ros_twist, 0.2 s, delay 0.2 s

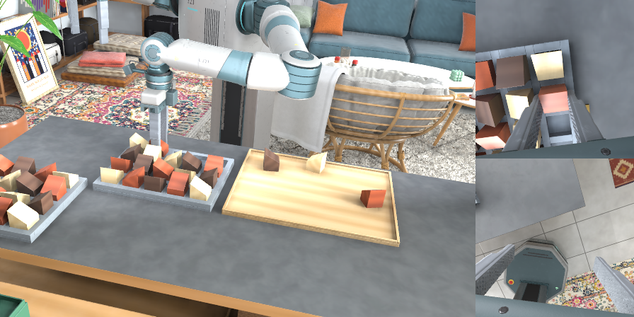R 514 -93 257, 0 0 -100, 0 -100 0, 128. L 561 257 42, 0 0 -100, -89 -46 0, 39. Base. Camera 1329 1114 620, -70 -54 -47, -64 77 7

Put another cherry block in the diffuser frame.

right_twist: {linear: {x: 0.000, y: 0.000, z: 0.000}, angular: {x: 0.00, y: 0.00, z: 0.00}}
right_gripper: {position: 0.128}
left_twist: {linear: {x: 0.000, y: 0.000, z: 0.000}, angular: {x: 0.00, y: 0.00, z: 0.00}}
left_gripper: {position: 0.027}
cmd_vel: {linear: {x: 0.000, y: 0.000}, angular: {z: 0.00}}
